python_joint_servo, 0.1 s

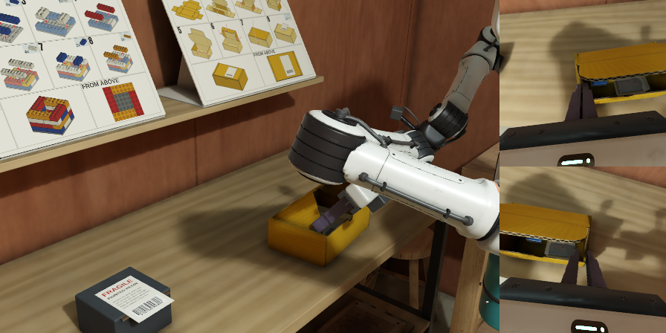R joints 123 34 -116 136 -114 73 -75, 446 -120 95, 61 0 -79, 1 -100 0, 16. L joints 113 28 -107 132 61 -82 109, 457 83 94, 65 0 -76, 1 -100 1, 2. Torso joints 329. Base. Camera 6 985 618, 53 -76 -37, -82 -58 1
right.servo_j([2.149, 0.597, -2.025, 2.366, -1.987, 1.275, -1.302])
right.gripper.move(0.016)
left.servo_j([1.965, 0.488, -1.869, 2.295, 1.061, -1.439, 1.896])
left.gripper.move(0.002)
torso.move(0.329)
base.move(0.000, 0.000, 0.000)

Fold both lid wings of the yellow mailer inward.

right.servo_j([2.189, 0.672, -1.986, 2.363, -1.796, 1.267, -1.436])
left.servo_j([1.964, 0.487, -1.867, 2.282, 1.078, -1.432, 1.879])
left.gripper.move(0.000)
